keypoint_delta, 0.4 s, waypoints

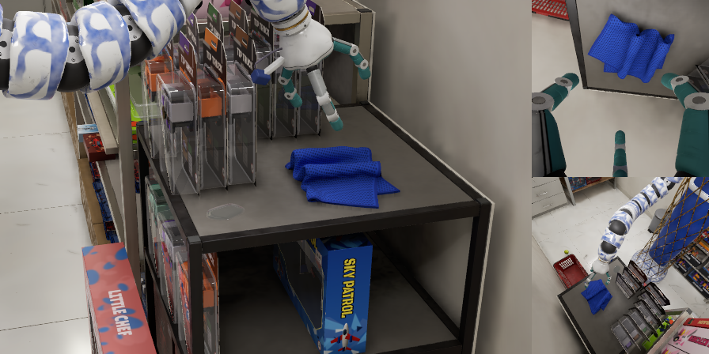R 112 454 1315, 43 87 25, -5 -25 97, 124, tips 0 -70 147, 61 35 147, -61 35 147. Camera 1472, 0 41 91, 100 -1 0

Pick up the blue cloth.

R500559500501502496500499505t500500500i500500500m500500500
